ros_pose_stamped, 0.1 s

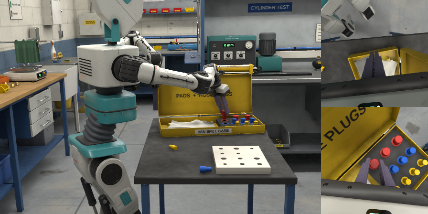R 662 -76 81, 42 8 -90, 19 -98 0, 27. L 310 45 125, 0 0 -100, 49 87 0, 3. Base. Camera -621 -1687 576, 47 85 -22, 87 -49 -3
right_pose: {position: {x: 0.6624, y: -0.0758, z: 0.0814}, orientation: {x: -0.971, y: -0.091, z: -0.219, w: 0.020}}
right_gripper: {position: 0.0272}
left_pose: {position: {x: 0.3095, y: 0.0455, z: 0.1254}, orientation: {x: -0.256, y: -0.967, z: 0.001, w: 0.000}}
left_gripper: {position: 0.0027}
base: {forward: 0.0000, left: 0.0000, turn_left: 0.000}

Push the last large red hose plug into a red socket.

right_pose: {position: {x: 0.6615, y: -0.0754, z: 0.0789}, orientation: {x: -0.971, y: -0.091, z: -0.218, w: 0.020}}
right_gripper: {position: 0.0000}
left_pose: {position: {x: 0.3097, y: 0.0457, z: 0.1254}, orientation: {x: -0.256, y: -0.967, z: 0.001, w: 0.000}}
left_gripper: {position: 0.0063}
base: {forward: -0.0001, left: 0.0001, turn_left: 0.000}
